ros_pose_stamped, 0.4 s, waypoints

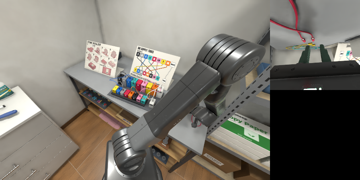R 331 -456 56, 78 -21 -59, 27 96 0, 28. Base. Head -7 44. Camera -89 -13 672, 71 -8 -70, -12 -99 0
pose: {position: {x: 0.3309, y: -0.4564, z: 0.0555}, orientation: {x: 0.122, y: 0.884, z: -0.060, w: 0.447}}
gripper: {position: 0.0276}
base: {forward: 0.0000, left: 0.0000, turn_left: 0.000}
head: {pan: -0.120, tilt: 0.774}

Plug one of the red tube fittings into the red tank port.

pose: {position: {x: 0.3786, y: -0.4775, z: 0.0156}, orientation: {x: 0.121, y: 0.881, z: -0.062, w: 0.454}}
base: {forward: -0.0001, left: -0.0001, turn_left: 0.000}
